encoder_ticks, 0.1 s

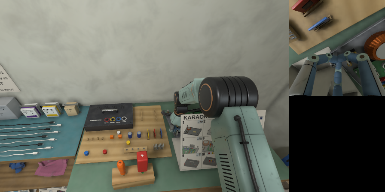R joints -1 49 84 -1 44 57, 554 9 46, -6 -1 -100, 57 -82 -3, 0, tips 0 -3 131, 8 4 132, -2 5 132. Torso joints 301. Base. Camera 57 208 762, 75 -1 -66, -2 -100 0
2035,2605,3003,2038,2553,2696,0,0,-3,131,8,4,132,-2,5,132,301,0,0,2048

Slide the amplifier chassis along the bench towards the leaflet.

2035,2600,3014,2038,2549,2698,29,0,17,111,-22,-12,99,22,-12,99,301,0,0,2048
